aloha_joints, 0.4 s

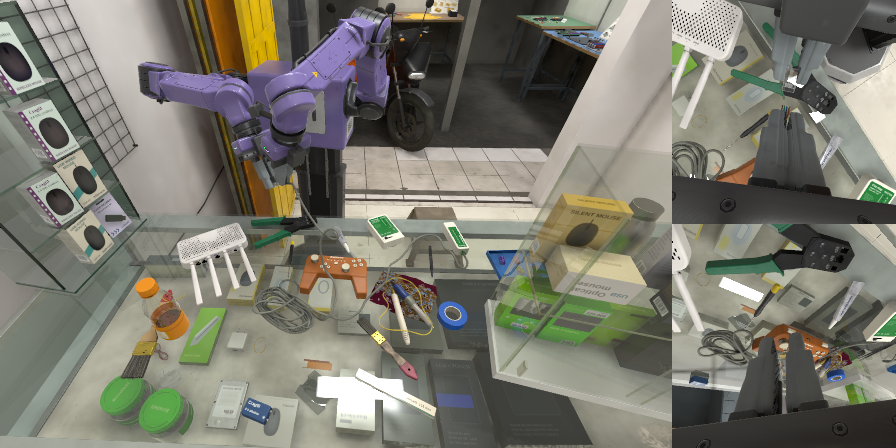R joints 112 24 85 97 -59 -73 39, 510 64 1166, 27 42 -86, -83 55 0, 11. L joints 146 3 17 72 36 -99 100, 542 112 1209, -16 -27 -95, -84 54 -1, 4. Torso joints 814. Base. Camera 1099 385 1608, -72 -19 -67, -24 97 -1
[2.555, 0.046, 0.293, 1.248, 0.634, -1.725, 1.738, 0.04, 1.947, 0.411, 1.481, 1.697, -1.025, -1.275, 0.680, 0.11, 0.814, 0.000, 0.000, 0.000]

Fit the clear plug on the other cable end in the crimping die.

[2.477, 0.012, 0.329, 1.142, 0.662, -1.874, 1.760, 0.00, 1.946, 0.413, 1.481, 1.698, -1.024, -1.276, 0.679, 0.00, 0.814, 0.000, 0.000, 0.000]
